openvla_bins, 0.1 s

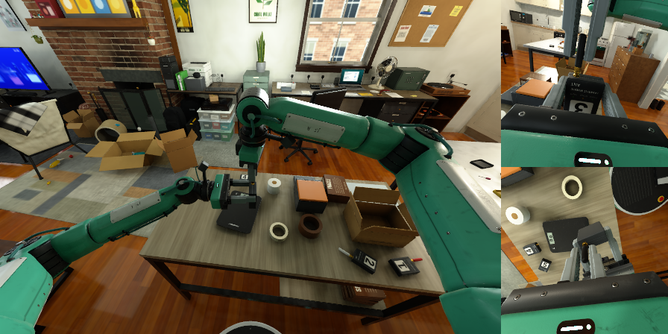R 8 24 510, 1 76 65, -24 63 -73, 16. L 4 77 535, 100 1 0, -1 65 -76, 54. Base. Head 0 40. Camera 709, 0 -76 -65

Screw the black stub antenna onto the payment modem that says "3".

127 128 128 128 128 128 37 128 128 128 128 128 128 103 128 128 128 128 128
